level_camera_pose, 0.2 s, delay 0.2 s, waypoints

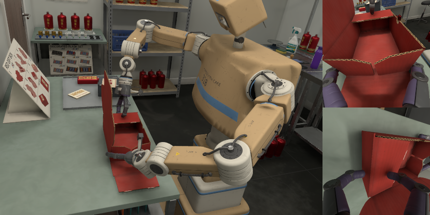R -120 618 1026, -5 88 -47, 35 -43 -83, 46, tips 0 -32 130, 0 31 129. L -55 661 834, -29 50 82, 95 10 28, 126, tips 0 82 141, 0 -88 137. Base. Camera 685, 5 47 88, 100 -10 0
R470655506495588453535457417046t500500500i500500500 L486665459471550582595510528126t500500500i500500500 B500500500

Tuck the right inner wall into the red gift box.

R470659506485597481532486406048i500503503 L486665459470550581595511528126t500485506i500520509 B500501500
